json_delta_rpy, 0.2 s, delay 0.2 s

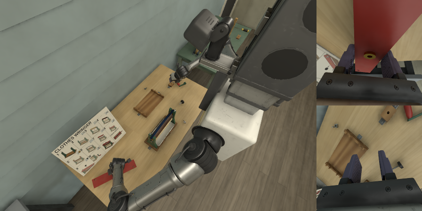R 416 -383 230, 39 -16 -91, -69 -70 -18, 38. L 422 439 60, 19 29 -94, -84 54 0, 56. Base. Camera 120 449 1203, 24 -48 -85, -86 -51 4

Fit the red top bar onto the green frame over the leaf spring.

{"left": {"position": {"x": -5.1, "y": -21.4, "z": 17.6}, "rotation": {"roll": 0.0, "pitch": -0.1, "yaw": -8.1}, "grip": 0.49}}
